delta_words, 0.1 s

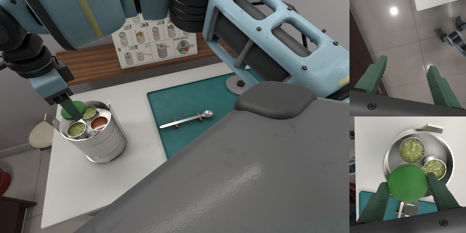R -266 309 251, 0 100 -1, -68 1 73, 58. L -430 249 -80, 0 100 -1, 99 0 -15, 62. Base. Head -39 54. Camera 567, 0 81 59, 100 0 0

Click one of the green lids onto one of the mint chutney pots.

R left 27 down 1 near 8 tipaway 0 close 12 L right 0 B500500500
